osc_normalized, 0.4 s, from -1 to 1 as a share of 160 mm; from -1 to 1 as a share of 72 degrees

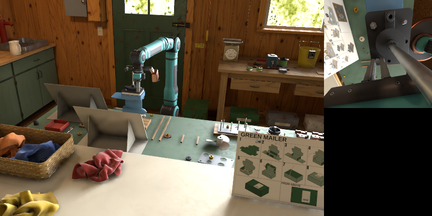R 604 -117 282, 0 0 -100, -99 -12 0, 13. Base. Camera 2325 427 967, -89 -20 -41, -22 97 2

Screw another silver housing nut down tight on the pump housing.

[0.018, -0.010, -0.001, -0.001, 0.004, -0.662, 0.87, 0.000, 0.000, 0.000]
